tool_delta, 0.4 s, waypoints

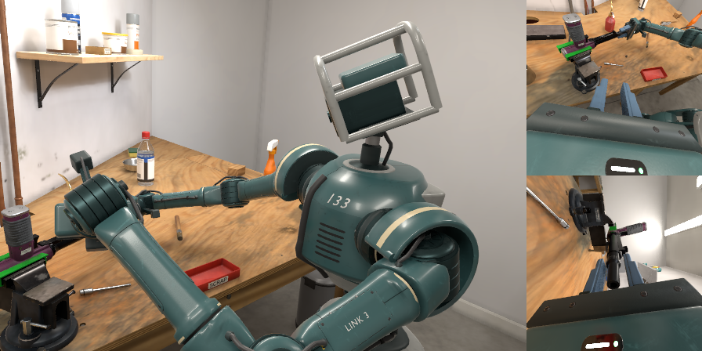R -411 500 1101, -35 -2 -94, 16 -99 -4, 33. L -260 317 671, -31 54 78, 93 1 36, 24. Base. Camera 636, 2 28 96, 100 -8 0

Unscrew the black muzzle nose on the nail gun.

R499500499500500500467 L500500500 B500500500
